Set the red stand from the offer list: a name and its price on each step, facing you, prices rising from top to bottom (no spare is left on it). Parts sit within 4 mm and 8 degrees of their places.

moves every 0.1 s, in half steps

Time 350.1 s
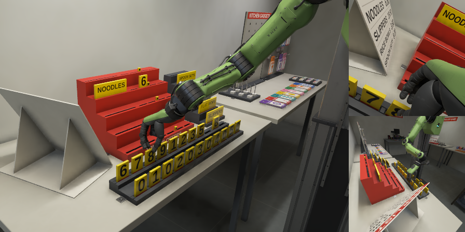C521 R489610457491599487422501563015t515531624i524561625m506562625r490540566e564549501

R501530503i500494499m500496500
R502516501t500503500i500496500m500495500
R500506500501500498500t500503500i500497500
R500500500t500503500i500496500m500495500
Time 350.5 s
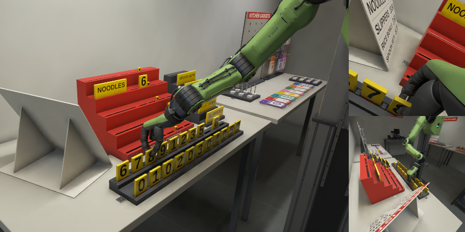C521 R490613457492599487422502563007t515535624i524556625m506557625r490540566e565550500

R500496500500500500500t500504500i500496500m500495500
R501480498501500503500t499500500i499500500m500499500
R501464496503500503500t500506498i499499499m500498498r500500499
R506464481504494501500t501512496i499497498m499497497r500500497
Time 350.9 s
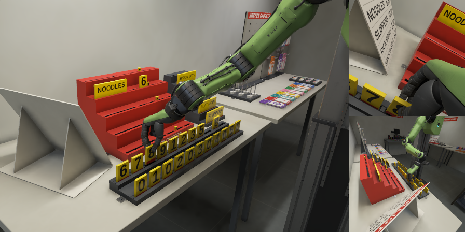C521 R490608456491599488422500562005t515535624i524556625m506555625r490540565e564549501

R509472459503484499500t502515495i499494498m499494497
R489478434498476499500t501513496r500500497
R462482419496472501500i498493497r500500497
R446488412495472503500
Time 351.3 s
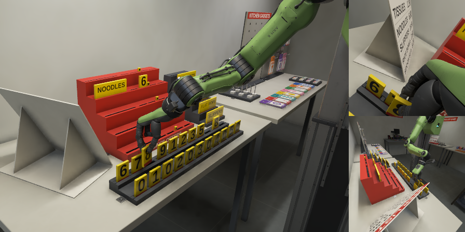C521 R487604444493599486413501550003t515537624i524555625m506555625r490540562e562551495

R439494412493472502500r500500497
R438496416494472505500i499493498m500494497r500501497
R442494423494474506500
R454494440496480505500
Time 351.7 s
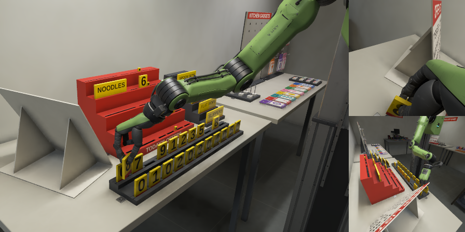C521 R473603425494598480405500530003t515537624i524555625m506555625r490541558e556551478

R467496456497486503500r500501498
R482498478
hold
Rr500501499
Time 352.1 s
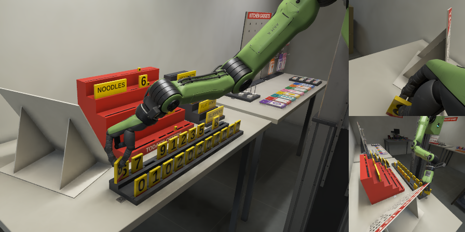C521 R470603420494598479403500526003t515537624i524555625m506555625r490542557e554550472

R501500503499500502500
hold
hold
R501498498
R500490500e500492500
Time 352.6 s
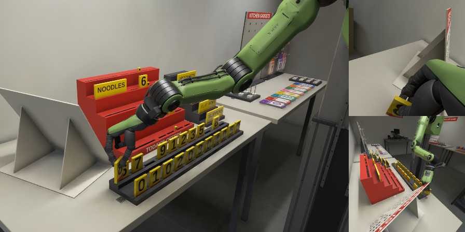C521 R470603420494598479403499525003t515537624i524555625m506555625r490543556e554551473

R500476500e500476500
R500460500e500462500
R502448501e499456502
R502446501e499454502
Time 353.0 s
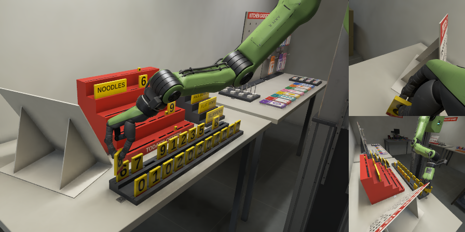C521 R470595420493598479403499525003t515537624i524555625m506555625r490543556e554544473

R500452500e500454500
R500454500e500456500
R500458500e500456500
R500458500e500456500
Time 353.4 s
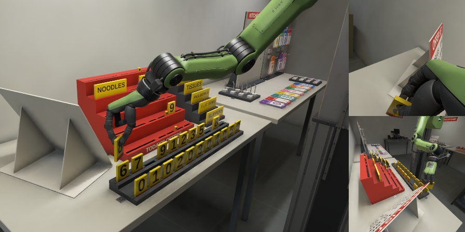C521 R470585420493598479403499526003t515537624i524555625m506555625r490543556e554534473

R500462500e501456498
R500474500e501464496
hold
hold
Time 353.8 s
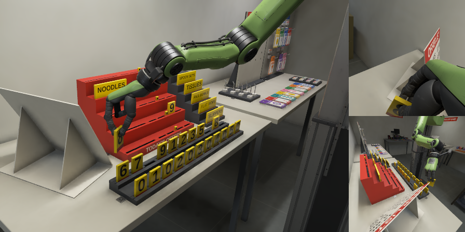C521 R470579421494598479403499525003t515537624i524555625m506555625r490543556e554527473

R501500498500500500500
hold
hold
B499500498
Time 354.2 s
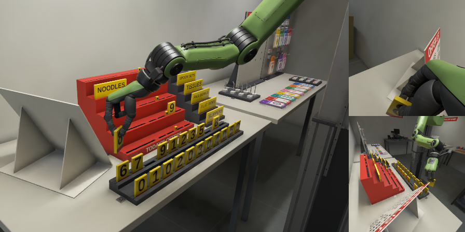C521 R470579420494598479403499525003t515537624i524555625m506555625r490543556e554527473

B496500488
B490500473
R501498504 B484501458
B479501446
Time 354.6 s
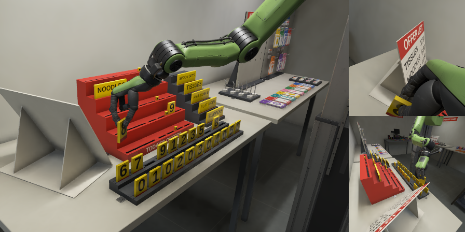C521 R470580436492598480405499532003t515537624i524555625m506555625r490543556e558527482

R504498507 B475501438
R504498503 B473502432
R502498500 B472502428
B472502429
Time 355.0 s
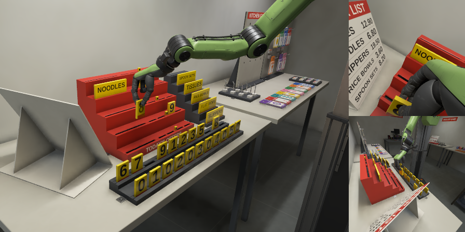C521 R480580486488598482415499553003t515537624i524555625m506555625r490543556e574527508

B474501435
B478501442
B482501452
R498500496 B487501464
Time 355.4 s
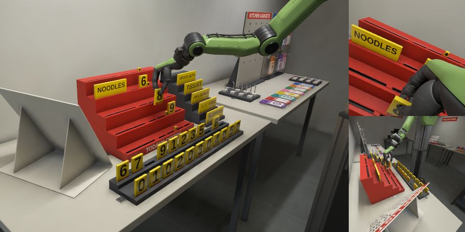C521 R494579519485597484425499566003t515537624i524555625m506555625r490543556e591527527

B493500481
R497500496
R495500495
hold
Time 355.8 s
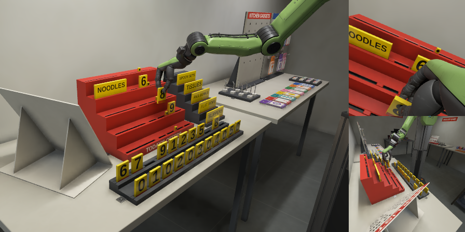C521 R495579522484598484426499567003t515537624i524555625m506555625r490543556e595527529

hold
hold
R491498516504498501500 B500500500
R476498533506496501500
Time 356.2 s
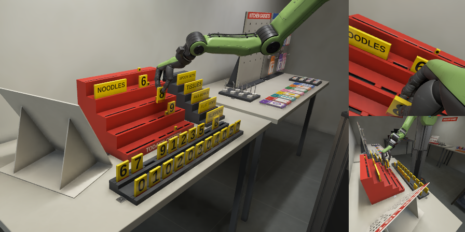C521 R494579524484598486425498566003t515537624i524555625m506555625r490543556e594527530

R462498548511496502500
R459500554511494502500
R468506547509496502500
R481512532504498501500
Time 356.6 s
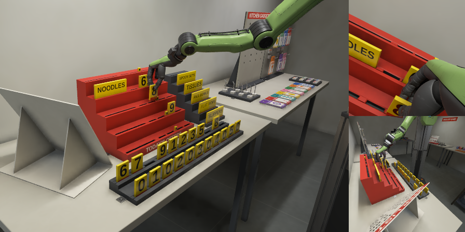C521 R487580534484598491423493564003t515537624i524555625m506555625r490543556e587523530

R493514516
R497514507500500500500
R500514500
R500514500
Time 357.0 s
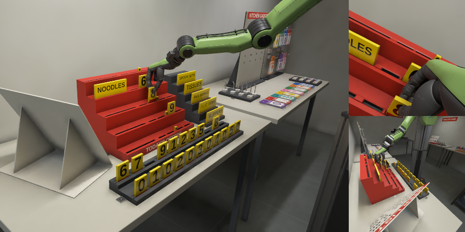C521 R486584535484598491423493563003t515537624i524555625m506555625r490543556e585522528

R500516502500500500500
R500518502500500498500
hold
R500502498500500500500
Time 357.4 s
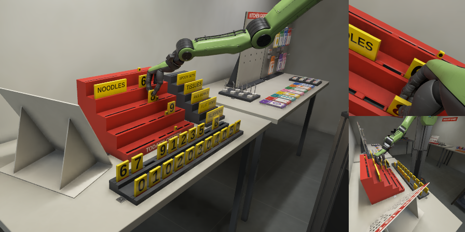C521 R486586536485598490423494563003t515537624i524555625m506555625r490543556e584521527

hold
hold
Rt501506498i499496499m500497499
Rt499500500i500499500m500499500
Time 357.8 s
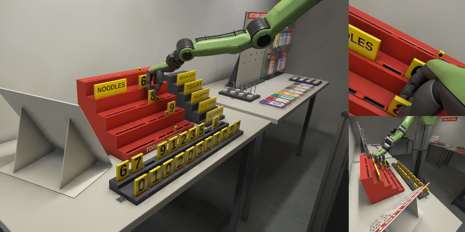C521 R486586536485598490423494563004t515536624i524555626m506555625r490543556e584521527

Rt500498500i500502500m500502500
Rt500498500i500503500m500503500
Rt500497500i500504500m500504500
Rt500495500i500506500m500506500r500499502
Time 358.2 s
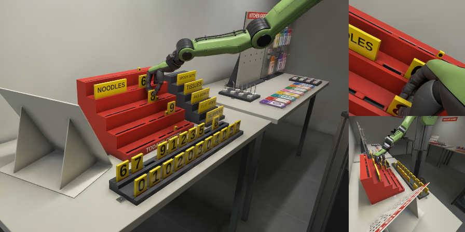C521 R486586536485598490423494563010t515533624i524558626m506559625r490543556e584521527

Rt500497500i500505500r500499505
Ri500504500r500497507
Rr500498506
Rr500499505
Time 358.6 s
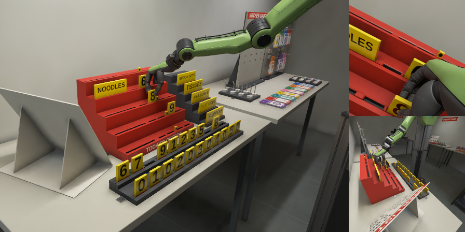C521 R486586536485598490423494563017t515531624i524563625m506562625r490540563e584521527

Rm500502500
hold
R500488500r500500501
R500472500502500502500
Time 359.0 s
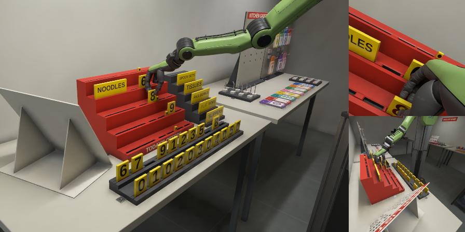C521 R486585536484598491423494563018t515531624i524563626m506564625r490540566e585521528

R508464509503502506500
R523466524504504509500
R537474546503504516500m500499500
R548482571500504522500
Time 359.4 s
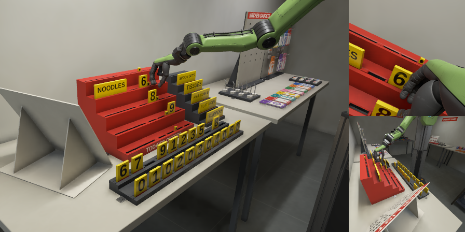C521 R491578543475597494425485565018t515531624i524563626m506564625r490540566e592523537

R555488588498504525500
R556490593496500525500
R554490594494498521500
R552488594493496516500
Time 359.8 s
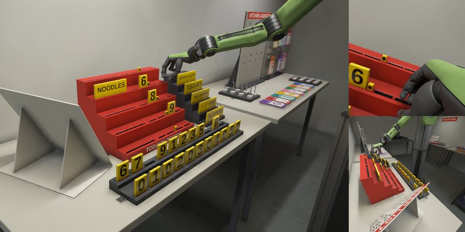C521 R502576563460591490429475566017t515531624i524563626m506563625r490540566e608517557

R552486594490496512500
R552484594489494508500
R552484594488496502500
R552484594485498497500
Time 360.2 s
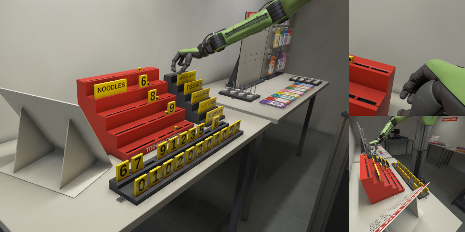C521 R512572582457588481427478565017t515531624i524563626m506563625r490540566e614501573

R551486590485500495500
R550490586486500492500
R546492573488502492500
R537494556490502492500
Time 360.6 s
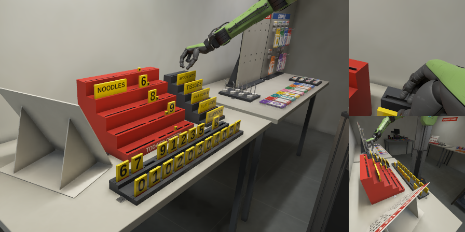C521 R522570599461588473427489567017t515531624i524563626m506563625r490540566e615488579

R525494534493502495500
hold
R502500502
hold
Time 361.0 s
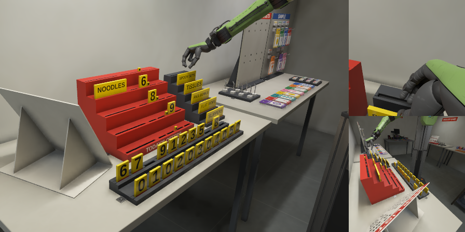C521 R525570602463588471427491568017t515531624i524563626m506563625r490540566e615485580

hold
R502512502504504501500
R505526503509506502500
R504536499511502504500
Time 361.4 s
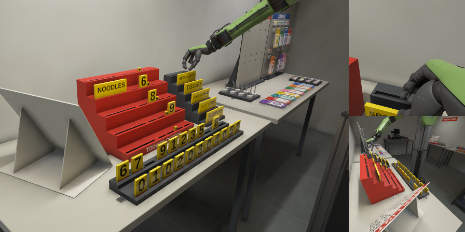C521 R525573603461589475429488569017t515531624i524563626m506563625r490540566e616489579

R499540496509498504500t500504500i500495500m500496500
R499538494505498505500
R499530496503500504500t500504500i500494500m500495500
R500516498502500502500t500504500i500494500m500495500
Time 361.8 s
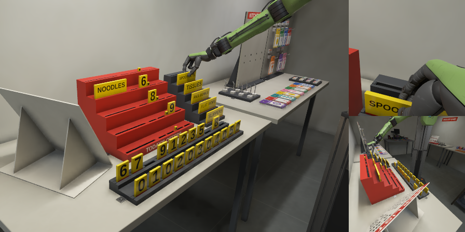C521 R525580602459588478428483568010t515534624i524558626m506559625r490540566e617499574

Rt500504500i500494500m500495500
R500500500t500504500i500494500m500495500
R500498500t500501500i500497499m500499500
R500484500498500498500t501507498i499496498m500498499r500500499
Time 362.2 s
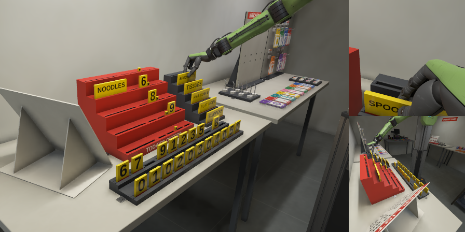C521 R525580602459588478428483568005t515534625i524554626m506555626r490540566e617500574

R498464500495502497500t501513495i498494497m500496497r500500497
R496444491492498491500t502516494i498493497m499494497
R494436481492494487500r500500497
R491446475492494487500t502515495i498492497m499493497r500500497
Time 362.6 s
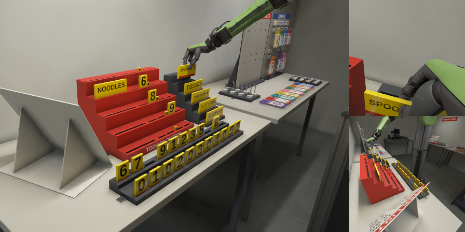C521 R524569600465590473426491567003t515537624i524554626m506555625r490540562e615485580

R490462479494496489500
R494480489497498492500r500500497
hold
Rr500501497
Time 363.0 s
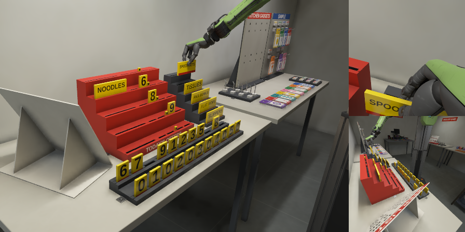C521 R523566597469590471425496566003t515537624i524554626m506555625r490540559e610475581

hold
B500500501
Rr500501498 B501500506
B503500516
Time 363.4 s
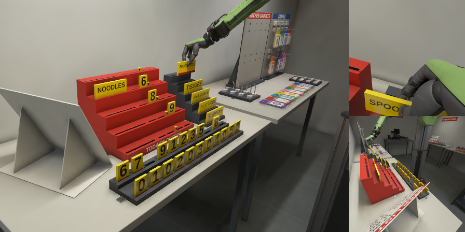C521 R522566596469590470424496565003t515537624i524554626m506555625r490541557e609475581

B505500529
R497500494r500502499 B508500542
B510500552
R497498494502498500500 B511501561
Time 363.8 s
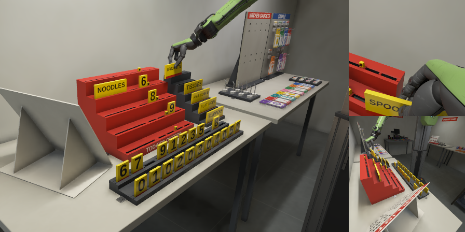C521 R507566578473590467418496557003t515537624i524554626m506555625r490543555e594476572

R498498496 B512501568
B513501573
B514501577
B515501579
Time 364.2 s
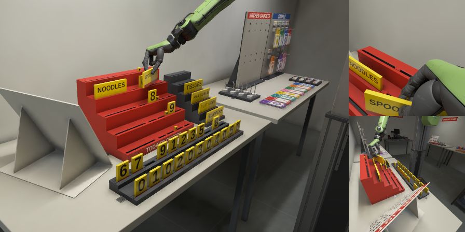C521 R480566533482591462406496535003t515537624i524554626m506555625r490544555e569475552

B515501579
B514501577
R502498499 B513501573
B512501567
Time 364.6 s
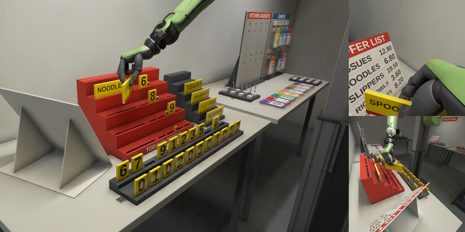C521 R466566491490591459401496515003t515537624i524554626m506555625r490544555e548475524

B511501559
B509501550
R501500503 B507501540
B505500529
